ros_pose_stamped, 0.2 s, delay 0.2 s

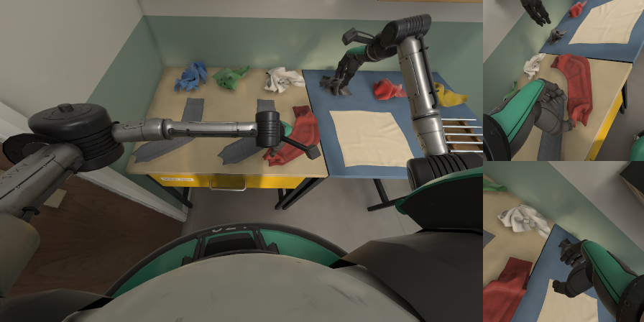R 581 -436 948, 0 0 -100, 97 -25 0, 44, tips 16 17 124, 21 76 125, 4 76 125, -13 76 122, -28 78 109. L 376 -170 866, 0 -1 -100, -78 63 -1, 43, tips 15 -18 124, 21 -76 125, 4 -76 125, -13 -76 122, -28 -79 109. Base. Head -8 57. Camera 102 -9 1320, 46 -7 -88, -13 -99 1
right_pose: {position: {x: 0.5805, y: -0.4365, z: 0.9484}, orientation: {x: 0.790, y: 0.613, z: 0.003, w: 0.000}}
right_gripper: {position: 0.0445}
right_thumb: {thumb_x: 0.0155, thumb_y: 0.0167, thumb_z: 0.1241}
right_index: {index_x: 0.0208, index_y: 0.0763, index_z: 0.1251}
right_middle: {middle_x: 0.0039, middle_y: 0.0760, middle_z: 0.1252}
right_ring: {ring_x: -0.0126, ring_y: 0.0765, ring_z: 0.1218}
right_little: {little_x: -0.0280, little_y: 0.0781, little_z: 0.1093}
left_pose: {position: {x: 0.3756, y: -0.1703, z: 0.8655}, orientation: {x: 0.431, y: -0.902, z: 0.004, w: 0.001}}
left_gripper: {position: 0.0430}
left_thumb: {thumb_x: 0.0147, thumb_y: -0.0178, thumb_z: 0.1244}
left_index: {index_x: 0.0212, index_y: -0.0760, index_z: 0.1252}
left_middle: {middle_x: 0.0042, middle_y: -0.0758, middle_z: 0.1251}
left_ring: {ring_x: -0.0126, ring_y: -0.0763, ring_z: 0.1219}
left_little: {little_x: -0.0276, little_y: -0.0787, little_z: 0.1089}
base: {forward: 0.0000, left: 0.0000, turn_left: 0.000}
head: {pan: -0.132, tilt: 1.001}

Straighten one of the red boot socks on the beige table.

right_pose: {position: {x: 0.5812, y: -0.4366, z: 0.9482}, orientation: {x: 0.790, y: 0.613, z: 0.003, w: 0.000}}
right_gripper: {position: 0.0440}
right_thumb: {thumb_x: 0.0154, thumb_y: 0.0170, thumb_z: 0.1241}
right_index: {index_x: 0.0207, index_y: 0.0756, index_z: 0.1251}
right_middle: {middle_x: 0.0039, middle_y: 0.0761, middle_z: 0.1252}
right_ring: {ring_x: -0.0126, ring_y: 0.0766, ring_z: 0.1218}
right_little: {little_x: -0.0279, little_y: 0.0775, little_z: 0.1093}
left_pose: {position: {x: 0.3801, y: -0.1301, z: 0.8656}, orientation: {x: 0.466, y: -0.885, z: 0.002, w: 0.004}}
left_gripper: {position: 0.0432}
left_thumb: {thumb_x: 0.0149, thumb_y: -0.0184, thumb_z: 0.1244}
left_index: {index_x: 0.0211, index_y: -0.0755, index_z: 0.1252}
left_middle: {middle_x: 0.0042, middle_y: -0.0750, middle_z: 0.1250}
left_ring: {ring_x: -0.0126, ring_y: -0.0764, ring_z: 0.1219}
left_little: {little_x: -0.0276, little_y: -0.0781, little_z: 0.1089}
base: {forward: 0.0063, left: -0.0103, turn_left: -0.065}
